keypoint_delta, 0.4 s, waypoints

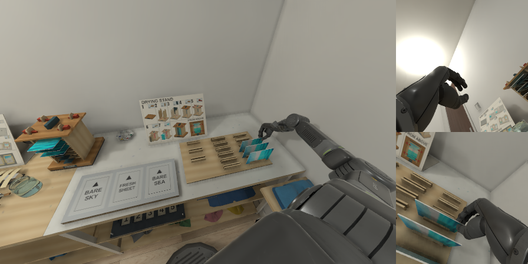R 389 564 577, -17 99 -4, -24 0 97, 0, tips 15 38 124, 23 51 124, 6 51 125, -10 40 64, -21 39 57. L -682 467 53, -63 0 77, -12 99 -10, 13, tips 15 -33 124, 24 -61 126, 6 -61 125, -10 -40 66, -22 -39 60. Base. Head -29 42. Camera 673, 0 67 75, 100 0 0

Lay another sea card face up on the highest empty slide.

R500482500t501512496i499496498m499493496r500500496l501501497 L500500500501496501500504500t500500500i500499500m500500500r500500500l500500500 B500500500
